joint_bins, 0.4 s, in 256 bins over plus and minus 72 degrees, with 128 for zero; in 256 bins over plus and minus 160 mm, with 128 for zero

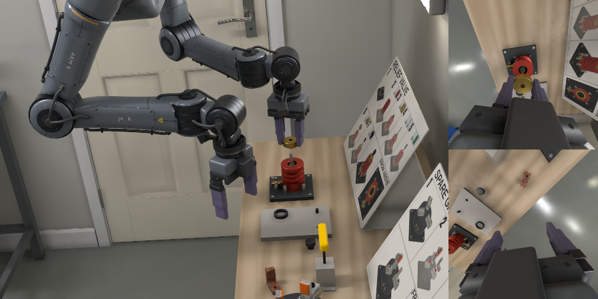R joints -37 0 1 127 16 -90 18, 221 -270 183, 0 0 -100, -57 -82 0, 94. L joints 1 3 -46 95 46 -95 71, 343 39 154, 0 -1 -100, 95 -33 0, 39. Torso joints 718. Base. Camera 366 -1561 1043, -11 87 -49, 99 6 -11

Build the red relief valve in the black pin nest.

128 128 128 128 128 128 128 255 127 128 129 127 128 129 128 98 128 128 128 128
